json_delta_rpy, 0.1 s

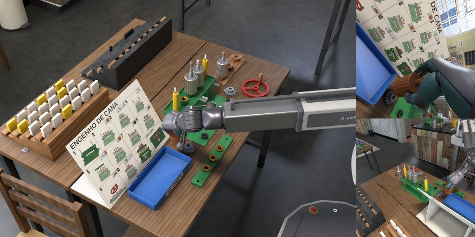R 755 263 168, -2 -43 -90, 100 -4 0, 47, tips 16 15 123, 25 78 123, 5 77 123, -8 29 65, -17 31 56. Base. Camera 215 1208 1324, 35 -62 -70, -87 -49 0

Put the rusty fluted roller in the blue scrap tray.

{"arm": {"position": {"x": -0.7, "y": 14.3, "z": -5.2}, "rotation": {"roll": -1.1, "pitch": 0.1, "yaw": 0.0}, "grip": 0.35}}
